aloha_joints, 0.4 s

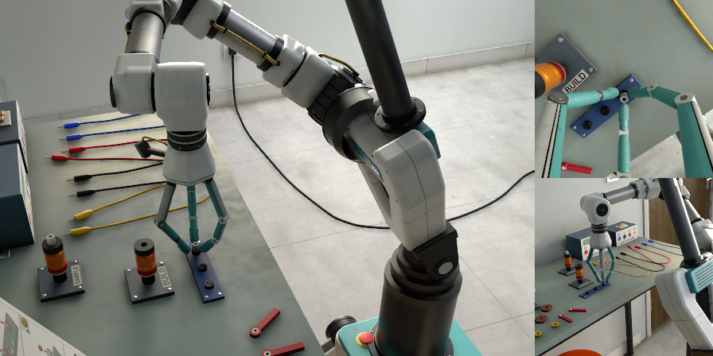R joints 150 23 -105 103 -57 83 56, 498 27 27, 0 0 -100, -95 -31 0, 18, tips 0 -15 199, 13 7 200, -13 7 199. Torso joints 94. Camera 668 879 766, -27 -77 -57, -94 33 0
[2.623, 0.399, -1.839, 1.804, -0.991, 1.457, 0.972, 0.10, 0.000, -0.015, 0.199, 0.013, 0.007, 0.200, -0.013, 0.007, 0.199, 0.094]

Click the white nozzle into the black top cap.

[2.622, 0.398, -1.839, 1.804, -0.992, 1.456, 0.972, 0.04, 0.000, -0.010, 0.199, 0.008, 0.004, 0.200, -0.008, 0.004, 0.200, 0.094]
